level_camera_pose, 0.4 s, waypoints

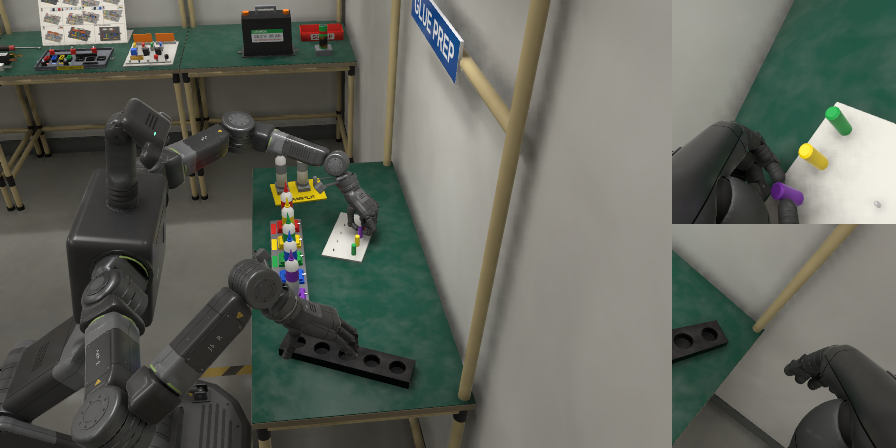R -33 875 787, 0 100 0, 98 0 20, 96, tips 15 -12 123, 21 106 124, 4 106 125, -13 107 122, -28 104 102. L 75 1124 1469, 0 100 0, -78 0 63, 7, tips 18 -31 106, 18 -62 108, 6 -43 74, -10 -40 66, -22 -39 60. Base. Camera 1898, 0 60 80, 100 0 0
R492719447500600500598500520096t500500500i500500500m500500500r500500500l500500500 L519781617500600500422500563007t500500500i500500500m500500500r500500500l500500500 B500500500

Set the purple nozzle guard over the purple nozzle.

R492719447500600500598500519096 L519781617500600500421500562002t500498500i501504500m500500499r500500499
